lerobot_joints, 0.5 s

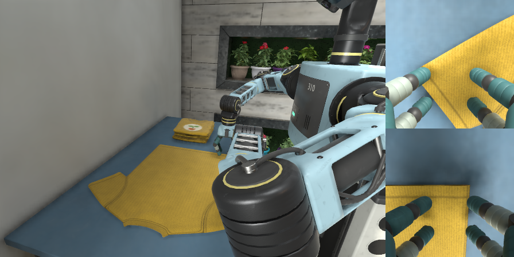R joints 50 80 -74 139 -112 80 67, 305 -256 34, 0 0 -100, -99 12 0, 36, tips 19 -26 131, 19 26 131, -19 26 131, -19 -26 131. L joints 76 41 -102 137 -113 83 91, 270 91 34, 0 -1 -100, 99 -12 0, 40, tips 19 28 131, 19 -28 131, -19 -28 131, -19 28 131. Torso joints 653. Base. Camera 341 578 459, 13 -92 -36, -99 -15 2
{"right_j1.pos": 49.9, "right_j2.pos": 79.5, "right_j3.pos": -73.7, "right_j4.pos": 139.0, "right_j5.pos": -112.3, "right_j6.pos": 80.4, "right_j7.pos": 67.3, "right_grip.pos": 32, "right_thumb_x.pos": 18.6, "right_thumb_y.pos": -26.0, "right_thumb_z.pos": 131.0, "right_index_x.pos": 18.6, "right_index_y.pos": 25.8, "right_index_z.pos": 131.1, "right_middle_x.pos": -18.6, "right_middle_y.pos": 26.0, "right_middle_z.pos": 131.1, "right_ring_x.pos": -18.6, "right_ring_y.pos": -25.9, "right_ring_z.pos": 131.0, "left_j1.pos": 76.0, "left_j2.pos": 40.9, "left_j3.pos": -102.3, "left_j4.pos": 136.9, "left_j5.pos": -112.9, "left_j6.pos": 83.1, "left_j7.pos": 91.5, "left_grip.pos": 36, "left_thumb_x.pos": 18.6, "left_thumb_y.pos": 28.2, "left_thumb_z.pos": 130.7, "left_index_x.pos": 18.6, "left_index_y.pos": -27.8, "left_index_z.pos": 131.0, "left_middle_x.pos": -18.6, "left_middle_y.pos": -27.8, "left_middle_z.pos": 131.0, "left_ring_x.pos": -18.6, "left_ring_y.pos": 27.9, "left_ring_z.pos": 131.0, "t1.pos": 652.5, "forward.pos": 0.0, "left.pos": 0.0, "turn_left.pos": 0.0}

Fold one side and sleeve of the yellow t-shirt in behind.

{"right_j1.pos": 50.7, "right_j2.pos": 77.8, "right_j3.pos": -78.0, "right_j4.pos": 136.3, "right_j5.pos": -115.2, "right_j6.pos": 78.1, "right_j7.pos": 67.3, "right_grip.pos": 32, "right_thumb_x.pos": 18.6, "right_thumb_y.pos": -26.0, "right_thumb_z.pos": 131.1, "right_index_x.pos": 18.6, "right_index_y.pos": 26.0, "right_index_z.pos": 131.5, "right_middle_x.pos": -18.6, "right_middle_y.pos": 26.4, "right_middle_z.pos": 131.5, "right_ring_x.pos": -18.6, "right_ring_y.pos": -25.7, "right_ring_z.pos": 131.4, "left_j1.pos": 74.1, "left_j2.pos": 40.7, "left_j3.pos": -104.4, "left_j4.pos": 134.7, "left_j5.pos": -116.1, "left_j6.pos": 81.2, "left_j7.pos": 90.6, "left_grip.pos": 36, "left_thumb_x.pos": 18.6, "left_thumb_y.pos": 28.4, "left_thumb_z.pos": 130.8, "left_index_x.pos": 18.6, "left_index_y.pos": -28.2, "left_index_z.pos": 131.1, "left_middle_x.pos": -18.6, "left_middle_y.pos": -28.2, "left_middle_z.pos": 131.1, "left_ring_x.pos": -18.6, "left_ring_y.pos": 28.3, "left_ring_z.pos": 131.0, "t1.pos": 654.9, "forward.pos": 0.0, "left.pos": 0.0, "turn_left.pos": 0.0}
